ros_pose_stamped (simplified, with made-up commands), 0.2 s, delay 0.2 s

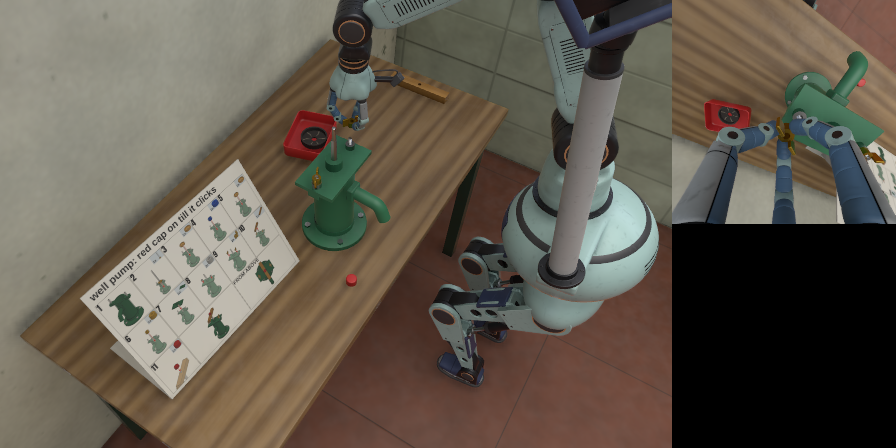R 407 162 998, 0 -1 -100, 0 100 -1, 13, tips 0 -12 146, 14 8 146, -13 8 146. Base. Camera -79 982 1897, 32 -50 -80, -84 -54 0
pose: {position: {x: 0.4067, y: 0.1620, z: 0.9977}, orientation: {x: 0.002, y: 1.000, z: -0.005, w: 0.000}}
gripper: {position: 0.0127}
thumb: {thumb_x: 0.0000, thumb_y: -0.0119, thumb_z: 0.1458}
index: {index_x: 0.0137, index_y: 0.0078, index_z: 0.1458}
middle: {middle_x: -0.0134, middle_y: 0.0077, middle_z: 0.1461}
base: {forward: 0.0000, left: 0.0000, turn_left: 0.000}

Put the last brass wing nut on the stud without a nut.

pose: {position: {x: 0.3981, y: 0.1818, z: 1.0003}, orientation: {x: 0.001, y: 1.000, z: -0.002, w: -0.002}}
gripper: {position: 0.0000}
thumb: {thumb_x: 0.0000, thumb_y: -0.0007, thumb_z: 0.1397}
index: {index_x: -0.0022, index_y: -0.0004, index_z: 0.1368}
middle: {middle_x: 0.0025, middle_y: -0.0013, middle_z: 0.1364}
